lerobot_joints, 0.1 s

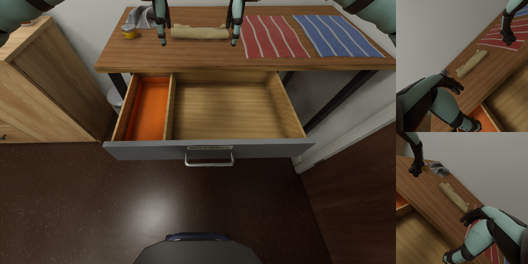R joints 112 52 -63 86 98 -99 91, 667 -88 274, 4 7 -100, 100 0 4, 65, tips 12 0 104, 18 78 105, 3 78 105. L joints 112 51 -63 86 98 -99 92, 668 82 275, 4 -7 -100, -100 0 -4, 65, tips 13 0 105, 18 -78 105, 3 -78 105. Torso joints 110. Base. Head 0 39. Camera 243 0 471, 53 0 -85, 0 -100 0
{"right_j1.pos": 111.8, "right_j2.pos": 51.5, "right_j3.pos": -62.7, "right_j4.pos": 86.4, "right_j5.pos": 98.2, "right_j6.pos": -99.1, "right_j7.pos": 91.4, "right_grip.pos": 81, "right_thumb_x.pos": 12.2, "right_thumb_y.pos": 0.5, "right_thumb_z.pos": 104.2, "right_index_x.pos": 18.1, "right_index_y.pos": 78.4, "right_index_z.pos": 105.0, "right_middle_x.pos": 3.2, "right_middle_y.pos": 78.3, "right_middle_z.pos": 104.9, "left_j1.pos": 112.2, "left_j2.pos": 50.7, "left_j3.pos": -62.9, "left_j4.pos": 85.5, "left_j5.pos": 98.4, "left_j6.pos": -99.4, "left_j7.pos": 91.8, "left_grip.pos": 81, "left_thumb_x.pos": 12.5, "left_thumb_y.pos": -0.3, "left_thumb_z.pos": 104.5, "left_index_x.pos": 17.9, "left_index_y.pos": -78.3, "left_index_z.pos": 105.4, "left_middle_x.pos": 3.5, "left_middle_y.pos": -78.4, "left_middle_z.pos": 105.1, "t1.pos": 109.7, "forward.pos": 0.0, "left.pos": 0.0, "turn_left.pos": 0.0, "pan.pos": -0.1, "tilt.pos": 39.0}

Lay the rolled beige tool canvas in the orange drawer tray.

{"right_j1.pos": 114.9, "right_j2.pos": 53.1, "right_j3.pos": -62.0, "right_j4.pos": 88.7, "right_j5.pos": 100.3, "right_j6.pos": -101.9, "right_j7.pos": 93.7, "right_grip.pos": 81, "right_thumb_x.pos": 12.2, "right_thumb_y.pos": 0.3, "right_thumb_z.pos": 104.2, "right_index_x.pos": 18.1, "right_index_y.pos": 77.9, "right_index_z.pos": 104.9, "right_middle_x.pos": 3.3, "right_middle_y.pos": 77.9, "right_middle_z.pos": 104.9, "left_j1.pos": 115.4, "left_j2.pos": 52.3, "left_j3.pos": -62.3, "left_j4.pos": 88.0, "left_j5.pos": 100.4, "left_j6.pos": -102.2, "left_j7.pos": 94.1, "left_grip.pos": 81, "left_thumb_x.pos": 12.6, "left_thumb_y.pos": -0.2, "left_thumb_z.pos": 104.6, "left_index_x.pos": 17.9, "left_index_y.pos": -77.7, "left_index_z.pos": 105.4, "left_middle_x.pos": 3.6, "left_middle_y.pos": -78.2, "left_middle_z.pos": 105.1, "t1.pos": 88.1, "forward.pos": -0.2, "left.pos": 0.0, "turn_left.pos": 0.0, "pan.pos": -0.2, "tilt.pos": 38.9}
